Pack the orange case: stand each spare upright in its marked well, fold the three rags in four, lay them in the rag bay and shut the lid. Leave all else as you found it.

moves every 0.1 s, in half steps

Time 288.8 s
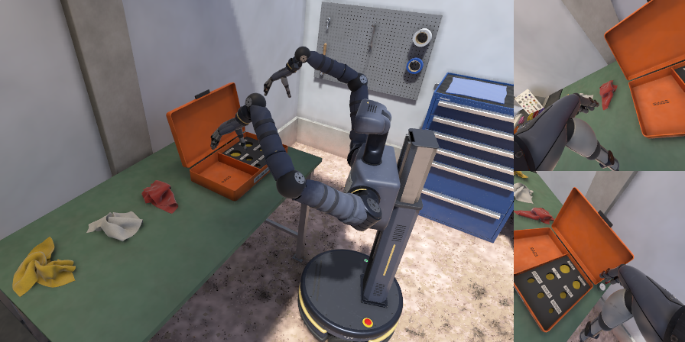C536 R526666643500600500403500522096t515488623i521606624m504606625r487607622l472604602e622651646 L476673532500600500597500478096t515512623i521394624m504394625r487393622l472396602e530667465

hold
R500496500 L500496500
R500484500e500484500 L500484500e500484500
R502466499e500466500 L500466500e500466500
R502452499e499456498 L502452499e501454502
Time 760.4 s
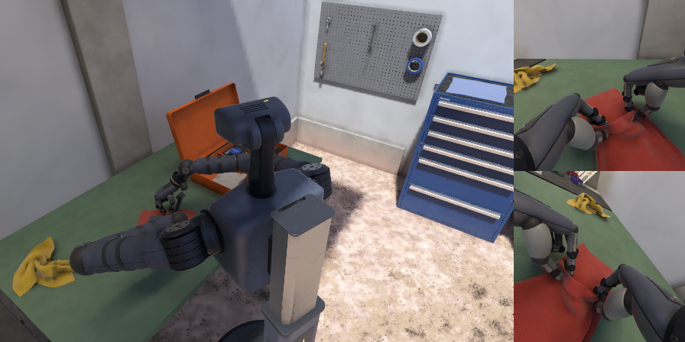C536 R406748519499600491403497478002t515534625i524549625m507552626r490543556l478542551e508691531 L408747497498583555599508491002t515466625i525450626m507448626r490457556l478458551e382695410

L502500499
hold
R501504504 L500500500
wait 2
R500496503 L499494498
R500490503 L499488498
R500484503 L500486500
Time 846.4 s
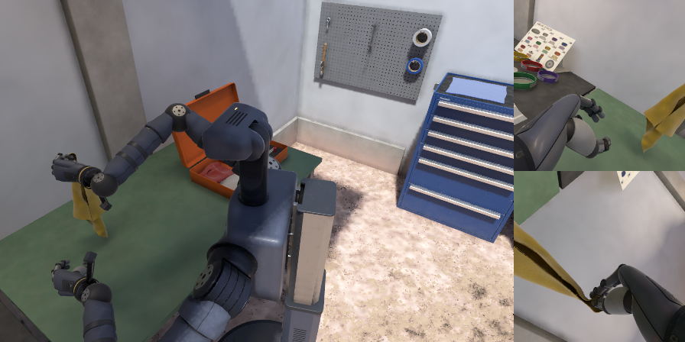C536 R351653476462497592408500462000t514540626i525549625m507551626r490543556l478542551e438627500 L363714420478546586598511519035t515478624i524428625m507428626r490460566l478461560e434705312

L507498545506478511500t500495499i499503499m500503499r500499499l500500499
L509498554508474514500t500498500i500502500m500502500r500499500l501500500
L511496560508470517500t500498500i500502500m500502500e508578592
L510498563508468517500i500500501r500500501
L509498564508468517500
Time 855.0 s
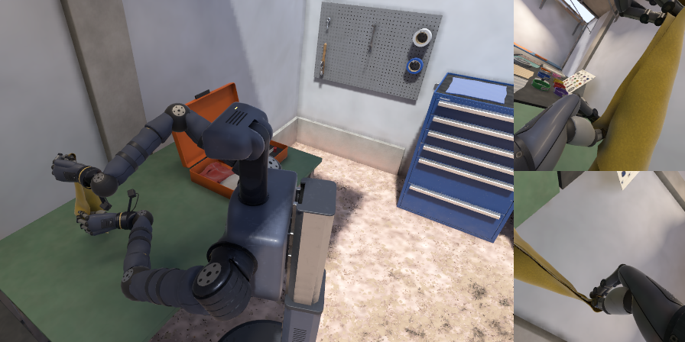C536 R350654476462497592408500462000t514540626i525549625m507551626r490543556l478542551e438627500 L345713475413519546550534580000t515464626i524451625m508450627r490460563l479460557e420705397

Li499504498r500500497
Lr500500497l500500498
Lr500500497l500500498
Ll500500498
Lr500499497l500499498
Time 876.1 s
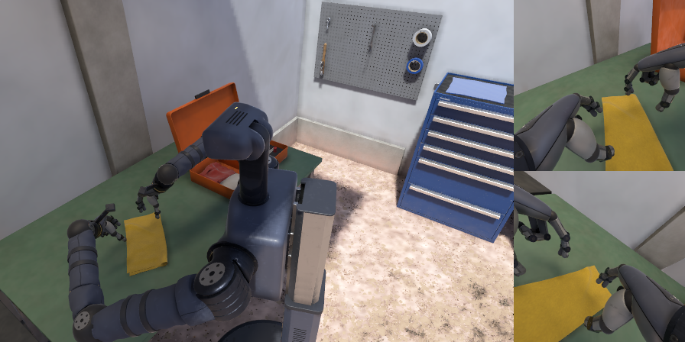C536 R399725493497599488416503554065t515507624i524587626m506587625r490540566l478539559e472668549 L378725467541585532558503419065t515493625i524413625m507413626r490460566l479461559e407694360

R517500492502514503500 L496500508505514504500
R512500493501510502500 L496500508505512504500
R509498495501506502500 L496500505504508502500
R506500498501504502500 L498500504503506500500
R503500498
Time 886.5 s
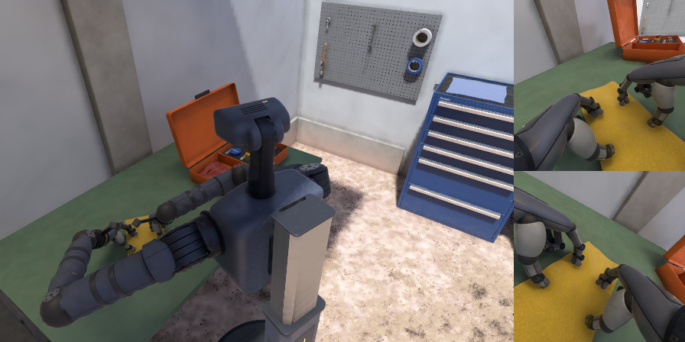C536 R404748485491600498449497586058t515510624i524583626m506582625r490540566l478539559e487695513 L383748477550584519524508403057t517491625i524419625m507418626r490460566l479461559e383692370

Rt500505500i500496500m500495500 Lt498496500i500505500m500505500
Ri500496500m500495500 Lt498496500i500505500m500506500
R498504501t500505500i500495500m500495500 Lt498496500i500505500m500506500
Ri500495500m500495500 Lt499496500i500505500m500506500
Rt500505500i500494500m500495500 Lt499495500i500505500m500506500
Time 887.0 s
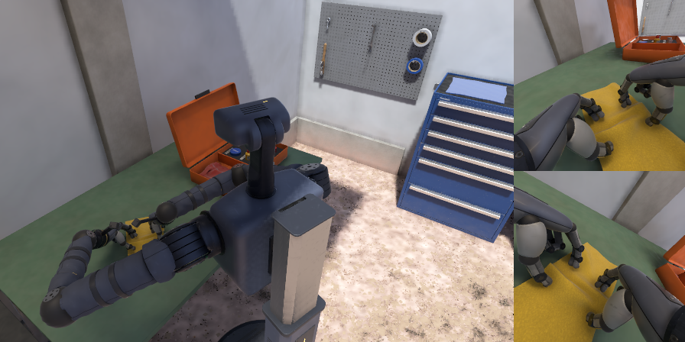C536 R404748485491600498449497586046t515514624i524576626m506574625r490540566l478539559e487695513 L383748477550584519524508403045t516486625i524427625m507426626r490460566l479461559e384692370

Ri500494500m500495500 Lt499495500i500505500m499506500
Rt500505500i500494500m500495500 Lt499495500i500505500m499506500
Rt500505500i500494500m500495500 Lt499495499i500505500m499506499
Rt500505500i500493500m500495500 Lt499494499i500505500m500506499
Rt500505500i500493500m500495500 Lt499495500i500505500m500506500
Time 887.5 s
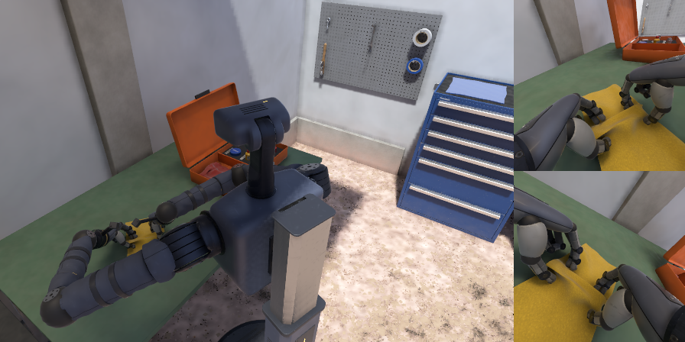C536 R404748485491600498449497586033t515519624i524566626m506567625r490540566l478539559e487695513 L383748477550584520524508403029t515479624i524435625m507434625r490460566l479461559e384692370

Rt500505500i500493499m500495500 Lt500496500i500505500m500505500
Rt500505500i500493499m500495500 Lt500496500i500505500m500505500
R501504502t500506500i500493500m500495500 Lt500495500i500505500m500506500
Rt500506500m500495500 Li500505500m499506500
Rt500506500i500494500m500495500 Lt500495500i500505500m499506500
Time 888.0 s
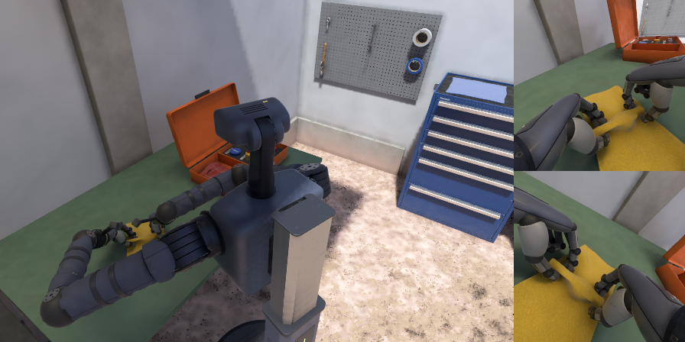C536 R404748485491600498449497586018t516525625i524558626m507559625r490540566l478539559e487695513 L383748477550584520524509403015t515472624i524443626m507441626r490460566l479461559e384692370

Rt499506500i500492499m500495500 Lt500495500i500506500m499506499
Rt499507500i499492499m500494500 Lt500495500i500506500m500506499
Rt499507500i499492499m500494500 Lt499495500i500506499m500506499
Rt500508499i499493498m500494499 Lt499495500i500506499m500505500
Rt500509499m500493499 Lt500495500m500506500
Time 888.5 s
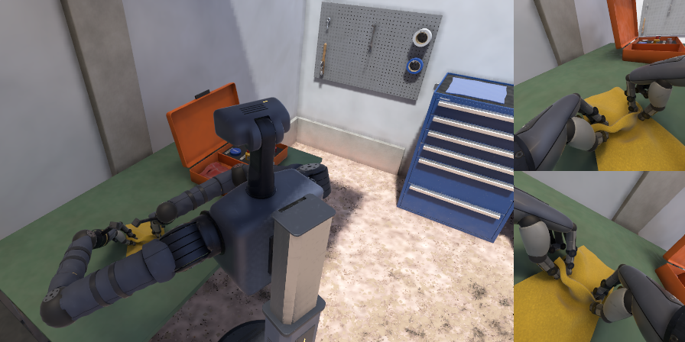C536 R404748485491600498449497586003t515532625i524548625m507552626r490540566l478539559e487695513 L383747477550584520524509403003t515467625i524451625m507447626r490460566l479461559e384692370

Rt500509499 Lt500493499m500506499
Rt500508498i499497499m499497498 Lt500492499m499502499
Rt500514496i498496498m498494497r500500497l501500498 Lt500493498i498502499m499504498
Rt501516495i498494498m499492496 Lt500488496i498504498m499507497r500500498l500499498
Rr500500497l501501497 Lt501486496i498506498m499508497r500500497l501500497
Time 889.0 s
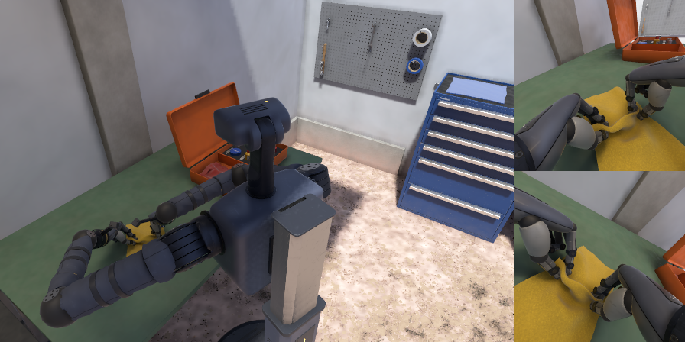C536 R404748485491600498449497586001t516533625i525548625m507551626r490540564l479539558e487695513 L383747477550584520524509403001t515465625i524451625m507449626r490459564l479461558e384692370

Rr500500497 Lt501486496l501500497
Rl500500498 Lr500500497l501500497
Rr500500497l500500498 Lm499508496r500500497
Rl500500498 Ll500500498
Rr499500497l500501498 Lt501485496r500500497l500500498
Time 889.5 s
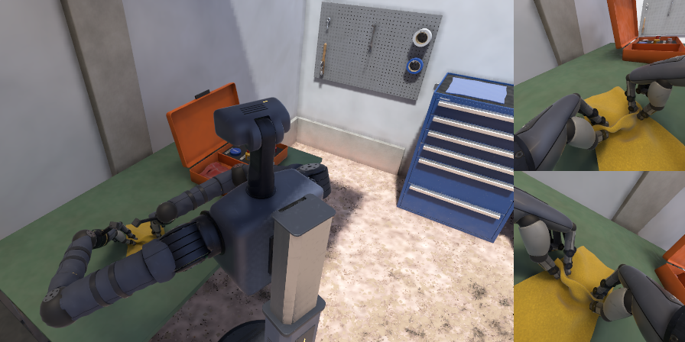C536 R404748486491600498449497586001t516533625i525548625m508550626r491540560l479540554e487695513 L383747477550584520524508403000t516465625i524452625m508449626r491460560l479461554e384692370

Rl500501498 Li498506498l500499498
Rr500501498l500501498 Lr499499497l500499498
Rl500501498 Lm498508496
Rr500501499 Ll500499499
Rr500501499 Lr500499499
Ll500499499
Rr499501499 Lr500498499
Rr499501499
hold
R500504500
Rr500501500
L500504500
hold
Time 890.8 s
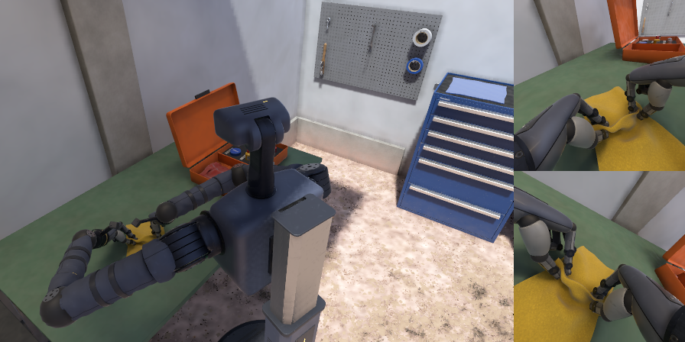C536 R404748486491600498449497586001t516533625i525548625m508550626r490543556l478542551e487695513 L383747477550584520524508403000t516465625i525452625m508449626r490457556l478458551e383692370

hold
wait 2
R500492500 L499494498
R500482500 L499482498
R501468502 L498468501
R501458502m498494497 L500458500
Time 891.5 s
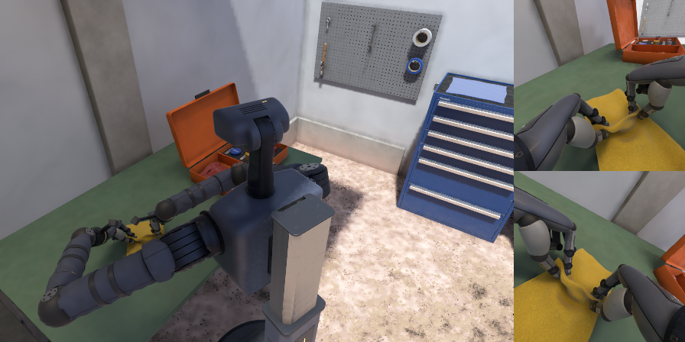C536 R404744486491600498449497586000t516533625i525548625m508549626r490543556l478542551e487693513 L382744477550584519524508403000t516465625i525452625m508449626r490457556l478458551e383690369

R501454502 L500454500
R502454499e495476506 L500452500
R500454500e496474508 L500454500
R500454500e495474506 L500454500
R500454500e494472505 L500454500
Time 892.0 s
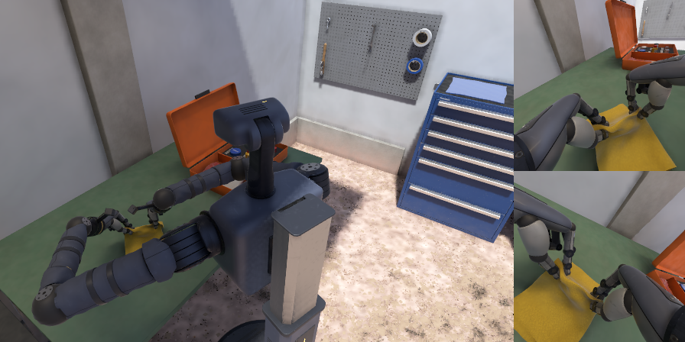C536 R404732486491600498449497586000t516533625i525548625m507550626r490543556l478542551e485687515 L382732477550585519524508403000t516465625i525452625m508449626r490457556l478458551e382685367

R500452500e492460506 L501452502
R501452502e496452511 L501454502
R504454505e497458510 L502454503
R507454512500496500500e506456518 L506452508500498500500
R509450518500494500500e514450525 L511450514500494500500
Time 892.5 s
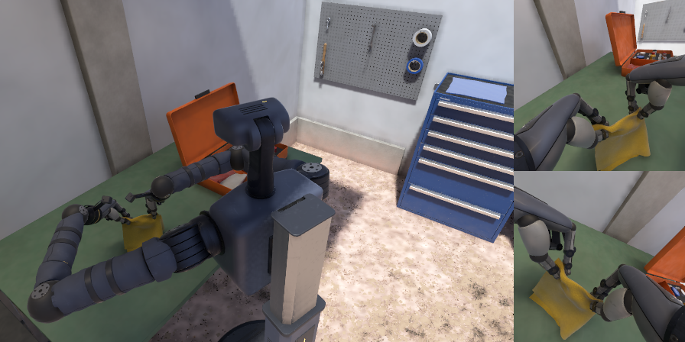C536 R404719487491600498448497585000t516533625i525548625m507550626r490543556l478542551e485676518 L383719478550584520525508403000t516465625i525452625m508449626r490457556l478458551e381682367

R512446526500492500500e520442530 L515448519500492500500
R513446530499492498500e523436530 L517446522500492500500
R514448532499492498500e528448529 L518448524500492500500e495496509
R515452529500492500500e528466526 L518450524500492500500e492486516
R512458526500492500500 L516458521500492500500e493490518
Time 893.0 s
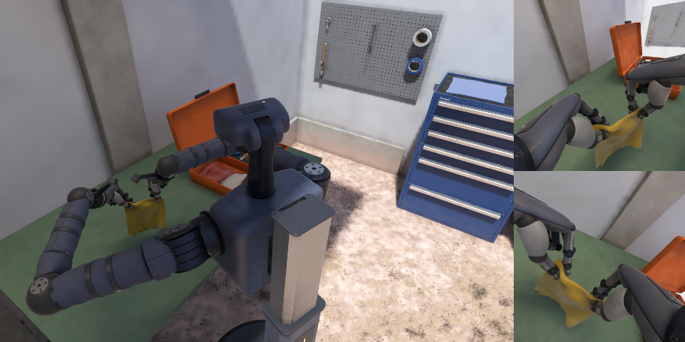C536 R408706494491600497442497581000t516533625i525548625m507550626r490543556l478542551e491662525 L387705484548585523532508406000t515465625i525452625m508449626r490457556l478458551e380679371

R511466521500494500500 L512466516500494500500e495496516
R507476515500496500500 L509476511500496500500e496496511
R505484509 L505484506
R502492503500498500500 L502492503
hold
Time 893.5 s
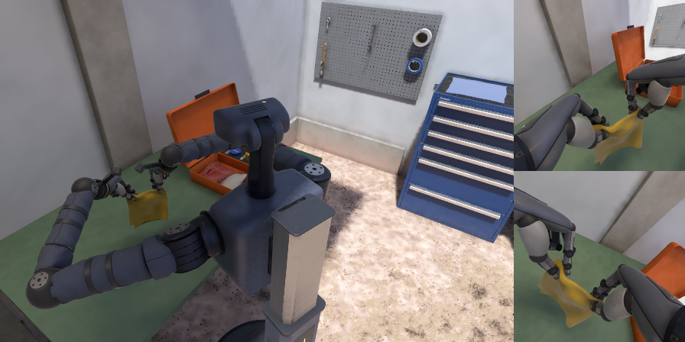C536 R410700498491600497439497579000t516533625i525548625m507550626r490543556l478542551e494659528 L389699487547585525535508407000t515465625i525452625m508449626r490457556l478458551e379678373

hold
hold
hold
hold
hold
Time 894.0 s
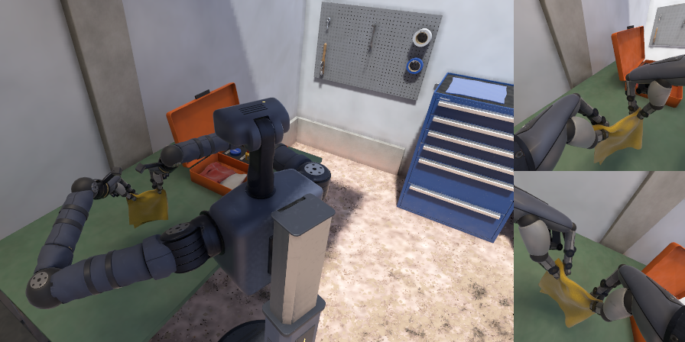C536 R410700498491600497439497579000t516533625i525548625m507550626r490543556l478542551e494660528 L389699487547585525535508407000t515465625i525452625m508449626r490457556l478458551e379678373

hold
hold
hold
hold
hold
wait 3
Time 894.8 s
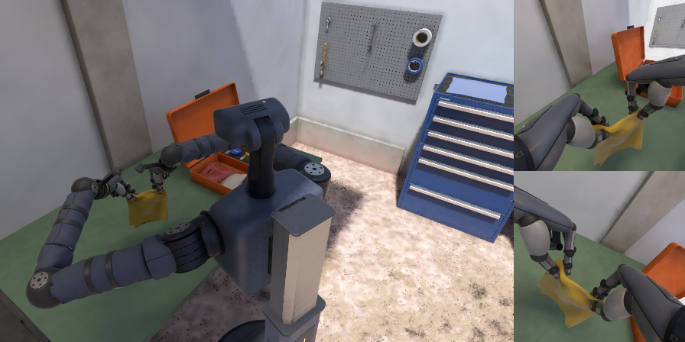C536 R410700498491600497439497579000t516533625i525548625m507550626r490543556l478542551e494660528 L389699487547585525535508407000t515465625i525452625m508449626r490457556l478458551e379678373

R505498509 L506498508500498500500
R510496520500498500500 L511496517500496500500
R518494534498494501500 L520492530500494500500
R524492545498492501500 L526490540500492500500
R528488556500492500500 L533490550500492500500
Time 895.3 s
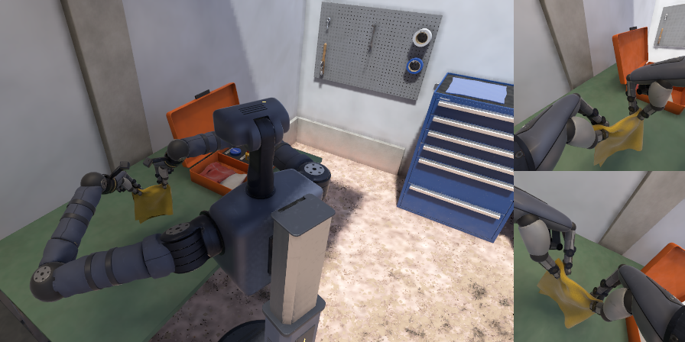C536 R414698506491600496435497576000t516533625i525548625m507550626r490543556l478542551e500660533 L394698494546584527540508409000t515465625i525452625m508449626r490457556l478458551e378679379

R530488562500490500500 L537488555500490500500
R532488564500490500500e560496532 L538488556500490500500
R534488564500490500500e560494529 L537486558500490500500
R534486564500490500500 L537486558500488500500
R533488566500490500500 L538486556501488502500
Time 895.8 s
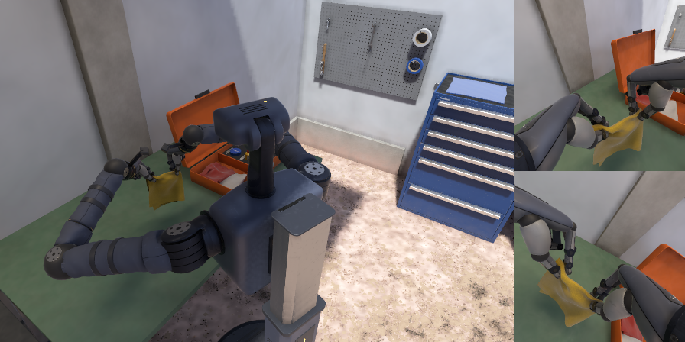C536 R422695523492600496429497570000t516533625i525548625m507550626r490543556l478542551e516660541 L404695509543584531548508413000t515465625i525452625m508449626r490457556l478458551e376680396

R533488566500490500500 L538488556501490502500
R532488564500490500500 L537486558502490499500
R532490564500490500500 L538488559500490500500m498509496
R533490566500490500500 L538490559501490502500e512494569
R533494566498490501500 L538492559501488502500e516490571
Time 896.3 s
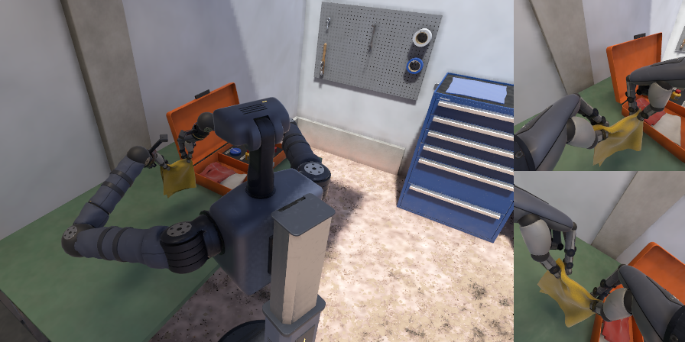C536 R431692540492600495422497563000t516533625i525548625m507549626r490543556l478542551e530661545 L413692525540584536556508418000t515465625i525452625m507450627r490457556l478458551e379681414

R531496567498490501500 L538496559500488500500
R530498568500490500500e542504505 L536498560500490500500
R528500566500490500500e541502504 L535498562500490500500
R530500565501490502500e535506503 L535500559498490501500
R531500567501490502500e531506501 L538500559498490501500e519498538
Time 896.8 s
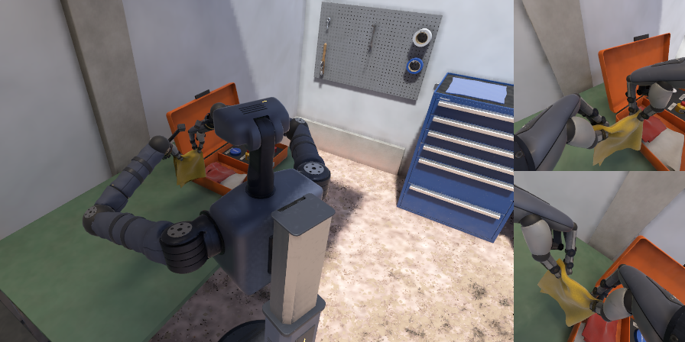C536 R438692556492599494417497556000t516533625i525548625m507549626r490543556l478542551e541663546 L422691540537585538563508423000t515465625i525452625m507450627r490457556l478458551e386679433

R531500567498490501500 L536498560501490502500e537490565
R530500568498490501500 L536500563501488502500
R528500566500490500500 L536498563500488500500
R531500567500490500500 L536498560500490500500
R530498565500490500500 L535500559498490501500
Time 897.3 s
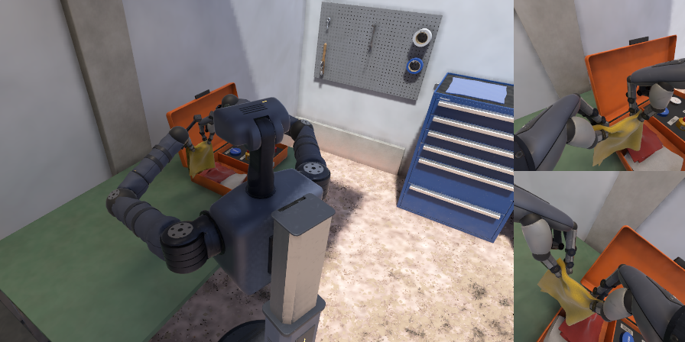C536 R447692576492599492412497547000t516533625i525548625m507549626r490543556l478542551e546664547 L432691558532585542571508430000t515465625i525452625m507450627r490457556l478458551e397677450

R528500566500490500500 L535502559498490501500
R528506566498492501500 L535504562501490502500
R528512566498492501500 L533508563501492502500e558480549
R527516565500494503500 L532514561498494501500e556466543
R525518559500496503500 L528518556497496502500e556458540
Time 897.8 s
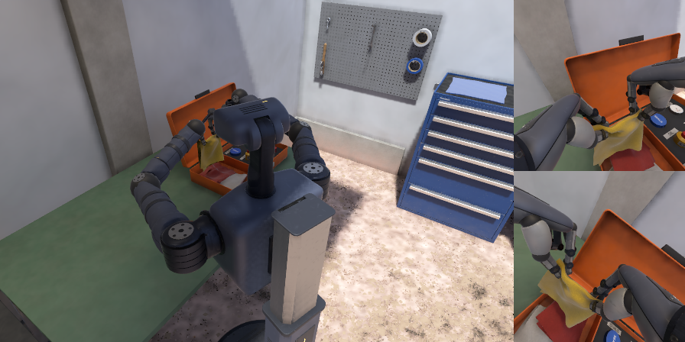C536 R454695594491599490409496541000t516533625i525548625m507549626r490543556l478542551e545666547 L441694575528586542575507435000t515465625i525452625m507450627r490457556l478458551e413672464

R521522550498498501500 L522522549498496501500e552470531
R515526539498498501500 L516524538498496501500e547480525
R510532525498498501500 L508530524e532488518
R504536515 L503536513500498503500e520500513
R499538506498500501500e497518500 L499538506e511512504
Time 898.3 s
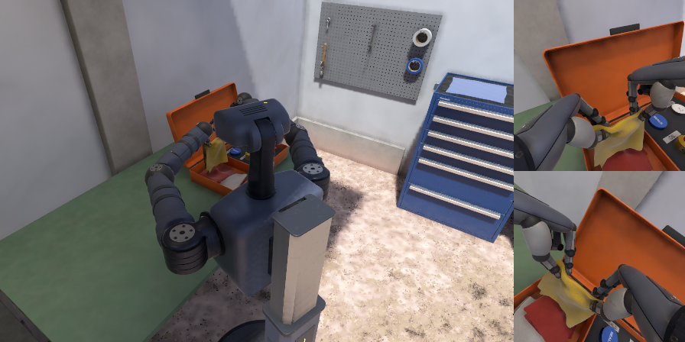C536 R457703602490599488408496539000t516533625i525548625m507549626r490543556l478542551e541670546 L444702583526587542577508436000t515465625i525452625m507450627r490457556l478458551e423667470

R500532503498500501500 L500532503498500501500
R500526500 L500526500
R502520499 L500522497498500501500
R500508500
L500502500
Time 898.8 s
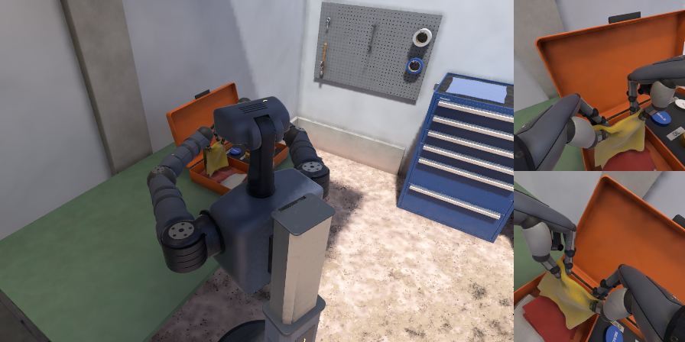C536 R457709602490599488408496539000t516533625i525548625m507549626r490543556l478542551e541672546 L444707583525588541577507436000t515465625i525452625m507449627r490457556l478458551e424670470

hold
R500498500498500501500
hold
hold
hold
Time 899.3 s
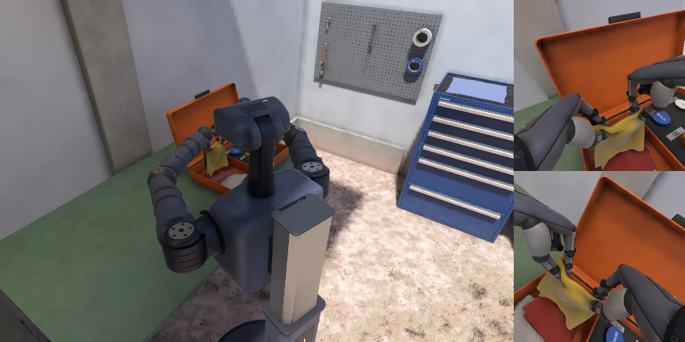C536 R457708602489599487408495539000t516533625i525548625m507549626r490543556l478542551e541672546 L444707583525588541577507436000t515465625i525452625m507450627r490457556l478458551e425670471

hold
hold
hold
hold
hold
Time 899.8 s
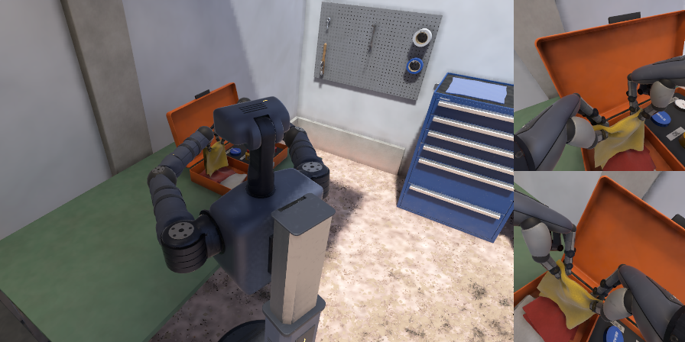C536 R457708602489599487408495539000t516533625i525548625m507549626r490543556l478542551e541672546 L444707583525588541577507436000t515465625i525452625m507450627r490457556l478458551e425670471

hold
hold
hold
hold
hold
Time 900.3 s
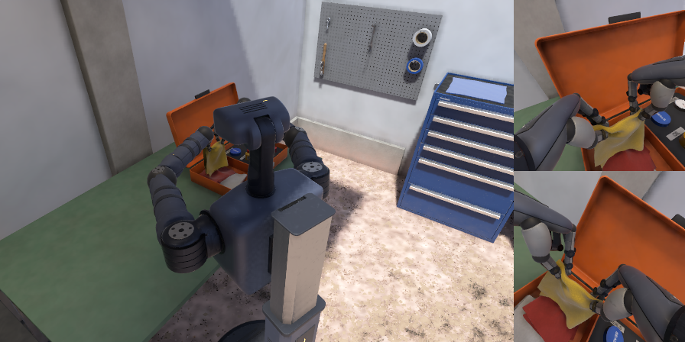C536 R457708602489599487408495539000t516533625i525548625m507549626r490543556l478542551e541672546 L444707583525588541577507436000t515465625i525452625m507450627r490457556l478458551e425670471

hold
hold
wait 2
R500498500501500502500 L500500500501500502500
R502498499504500505500 L500500500502502506500
R502500499506500511500 L502500499506502511500
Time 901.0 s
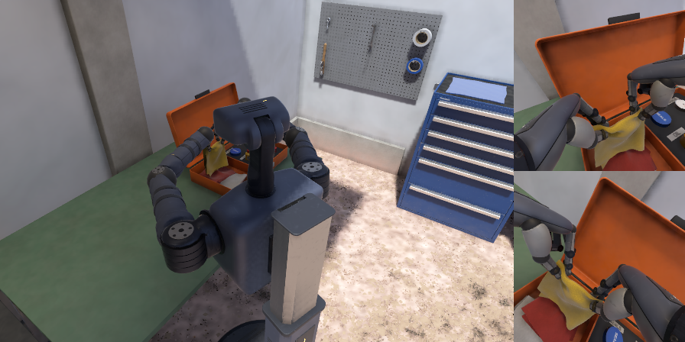C536 R457708602488599488408494539000t516533625i525548625m507549626r490543556l478542551e542672546 L444707583524588541576509436000t515465625i525452625m507450627r490457556l478458551e425670470

R502500499508500514500 L502500499507502515500
R503500500509502518500 L504500499509502518500
R504500499510502520500 L504502499510502520500
R508504497509502518500 L506506495509502518500
R511508494508502517500 L510510493507500515500
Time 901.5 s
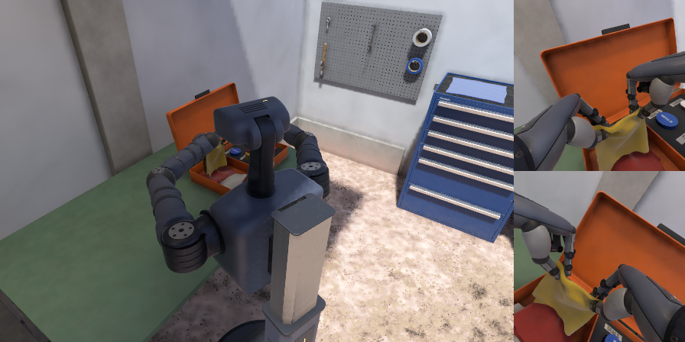C536 R457709602473596496411476539000t516534625i525548625m507549626r490543556l478542551e552678545 L445708583511587548572526436000t515465625i525452625m507449627r490457556l478458551e424670470

R515516491505500514500 L515516491504500512500
R520522487502500509500 L522520486503502510500
R523522485499500506500 L525522483
R525520483499500506500 L523520485499500506500e504524499
R525520483499500506500e541504491 L525520483
